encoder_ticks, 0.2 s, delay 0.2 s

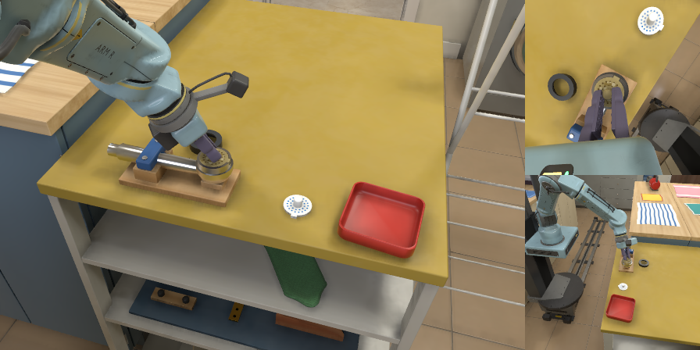R joints 50 43 45 102 -91 52 -103, 598 -254 79, 30 -39 -87, -78 -62 1, 12. Torso joints 458. Base. Camera 103 -461 515, 72 19 -67, 27 -96 2
2620,2537,2555,3211,1016,2636,871,12,458,0,0,2048

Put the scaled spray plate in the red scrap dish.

2621,2534,2557,3209,1022,2638,863,8,458,0,0,2048
